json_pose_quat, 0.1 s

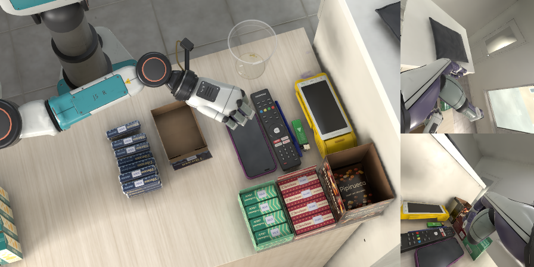R 428 326 1138, 32 48 -82, 57 59 57, 0, tips 21 45 80, 18 50 119, 6 36 87, -9 32 78, -19 32 71. L 337 417 1544, 93 -34 -10, -26 -86 44, 93, tips 15 10 122, 21 -103 119, 4 -105 123, -13 -106 119, -28 -102 98. Camera 911 117 2430, -34 7 -94, 29 96 -3
{"right": {"position": [0.428, 0.326, 1.138], "rotation": [0.064, 0.342, 0.890, 0.295], "gripper": 0.000, "thumb": [0.021, 0.045, 0.080], "index": [0.018, 0.050, 0.119], "middle": [0.006, 0.036, 0.087], "ring": [-0.009, 0.032, 0.078], "little": [-0.019, 0.032, 0.071]}, "left": {"position": [0.337, 0.417, 1.544], "rotation": [0.262, 0.742, 0.040, 0.616], "gripper": 0.093, "thumb": [0.015, 0.010, 0.122], "index": [0.021, -0.103, 0.119], "middle": [0.004, -0.105, 0.123], "ring": [-0.013, -0.106, 0.119], "little": [-0.028, -0.102, 0.098]}}

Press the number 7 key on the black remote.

{"right": {"gripper": 0.013, "thumb": [0.017, 0.025, 0.115], "index": [0.018, 0.080, 0.123], "middle": [0.004, 0.061, 0.115], "ring": [-0.011, 0.044, 0.104], "little": [-0.021, 0.037, 0.084]}}
